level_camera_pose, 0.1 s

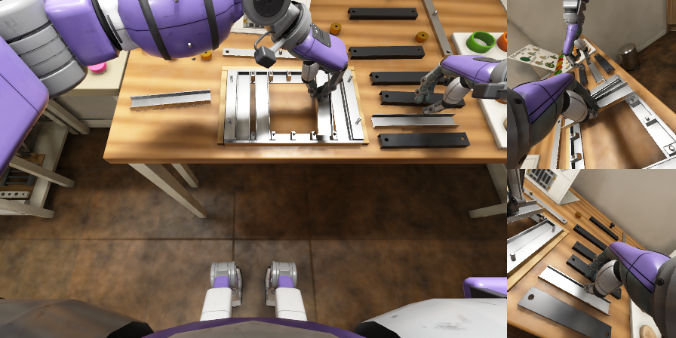R 352 388 294, 0 100 0, -1 0 100, 12, tips 15 34 124, 24 60 125, 6 60 125, -10 40 66. L 131 382 318, 9 100 0, -100 9 -1, 0, tips 15 -42 124, 24 -52 125, 5 -53 125, -10 -43 56. Base. Head 0 69. Camera 436, 0 93 36, 100 0 0
R588597323500600500499500600012t500500500i500500500m500500500r500500500 L533596329509600500400509499000t500500500i500500500m500500500r500500500 B500500500 E500500

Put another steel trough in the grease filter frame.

R588601324500600500499500600011m500499500 L533596330509600500401509495000t507463479i493522488m499518489
